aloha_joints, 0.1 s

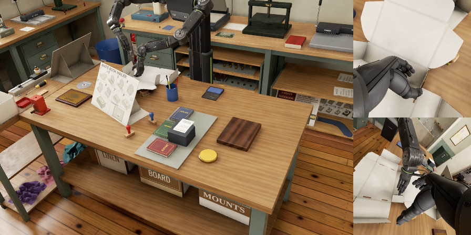R joints 99 45 -117 81 135 -49 -66, 560 -186 245, 0 0 -100, 17 99 0, 81, tips 13 -10 103, 18 89 104, 3 89 106, -10 90 102, -24 88 86. L joints 55 0 -75 53 42 -62 134, 594 -89 75, 14 -70 -70, -37 -69 62, 41, tips 13 -12 104, 18 -66 105, 3 -65 105, -10 -66 102, -23 -67 92. Torso joints 892. Base. Camera 1925 1622 1155, -58 -57 -58, -66 75 -7
[0.962, -0.007, -1.308, 0.927, 0.736, -1.080, 2.345, 0.51, 0.013, -0.012, 0.104, 0.018, -0.066, 0.105, 0.003, -0.065, 0.105, -0.010, -0.066, 0.102, -0.023, -0.067, 0.092, 1.725, 0.785, -2.041, 1.417, 2.364, -0.862, -1.151, 1.00, 0.013, -0.010, 0.103, 0.018, 0.089, 0.104, 0.003, 0.089, 0.106, -0.010, 0.090, 0.102, -0.024, 0.088, 0.086, 0.892, 0.000, 0.000, 0.000]

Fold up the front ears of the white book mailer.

[0.996, 0.098, -1.278, 1.137, 0.757, -1.206, 2.380, 0.51, 0.012, -0.013, 0.104, 0.018, -0.066, 0.105, 0.003, -0.066, 0.105, -0.011, -0.066, 0.102, -0.023, -0.067, 0.092, 1.725, 0.787, -2.041, 1.419, 2.363, -0.862, -1.151, 1.00, 0.013, -0.010, 0.103, 0.017, 0.089, 0.104, 0.003, 0.090, 0.106, -0.010, 0.090, 0.102, -0.023, 0.087, 0.085, 0.892, 0.000, 0.000, 0.000]
